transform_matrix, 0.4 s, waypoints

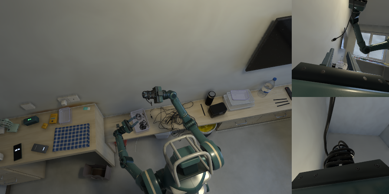R 548 24 886, 15 89 43, -90 30 -30, 9. L 582 125 498, 8 -90 42, -100 -9 0, 40. Base. Camera -92 217 1998, 48 -15 -86, -40 -91 -7
right matrix: 0.402 -0.903 0.150 0.548 0.346 0.302 0.888 0.024 -0.848 -0.305 0.434 0.886; gripper: 0.009
left matrix: -0.037 -0.996 0.080 0.582 0.423 -0.089 -0.902 0.125 0.905 0.001 0.425 0.498; gripper: 0.040
base: 0.000 0.000 0.000

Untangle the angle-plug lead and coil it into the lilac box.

right matrix: 0.402 -0.903 0.150 0.548 0.345 0.302 0.889 0.024 -0.848 -0.306 0.433 0.886; gripper: 0.000
left matrix: -0.191 -0.975 0.112 0.589 0.356 -0.176 -0.918 0.103 0.915 -0.136 0.381 0.509
